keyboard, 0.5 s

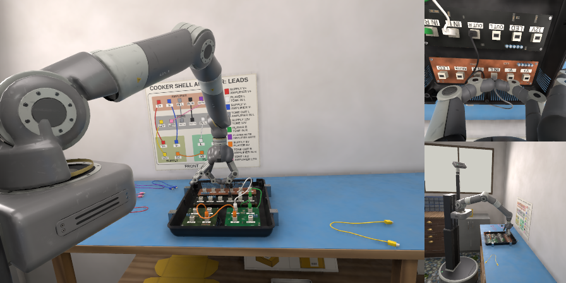R 10 378 968, -4 100 1, -99 -4 13, 0, tips 0 -13 158, 30 125 157, 0 9 161, -30 125 157. Base. Camera 437, -2 19 98, 100 8 0

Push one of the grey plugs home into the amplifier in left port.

> f8 thumb 0 9 -5 index 0 -3 3 middle 0 -15 -9 ring 0 -6 5
